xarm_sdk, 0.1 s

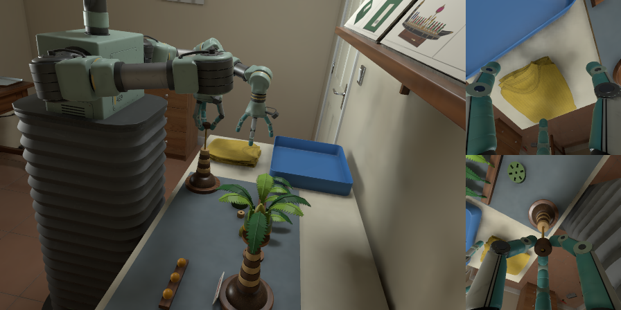R 333 118 247, 1 -1 -100, -100 -1 -1, 22, tips 0 -20 146, 17 10 147, -15 8 146. L 480 363 139, 0 0 -100, 0 -100 0, 142, tips 0 82 147, 71 -41 147, -71 -41 147. Base. Camera 571 -909 648, -12 89 -43, 98 18 10
right.set_servo_cartesian([333.2, 117.5, 246.5, -179.3, -0.6, -89.3])
right.set_gripper_position(132)
right.move_thumb(0.0, -20.2, 146.3)
right.move_index(16.6, 9.9, 146.8)
right.move_middle(-15.5, 8.3, 146.1)
left.set_servo_cartesian([479.8, 362.9, 139.4, -179.8, -0.1, 0.1])
left.set_gripper_position(850)
left.move_thumb(0.0, 82.0, 146.6)
left.move_index(71.1, -41.0, 146.5)
left.move_middle(-71.1, -41.0, 146.5)
base.move(0.0, 0.0, 0.0)

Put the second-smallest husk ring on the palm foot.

right.set_servo_cartesian([332.5, 117.6, 214.3, -179.4, -0.6, -89.3])
right.set_gripper_position(42)
right.move_thumb(0.0, -16.2, 145.1)
right.move_index(11.6, 6.2, 144.6)
right.move_middle(-11.3, 5.9, 144.2)
left.set_servo_cartesian([479.9, 362.9, 139.2, -179.7, -0.1, 0.1])
base.move(0.0, -0.1, 0.0)
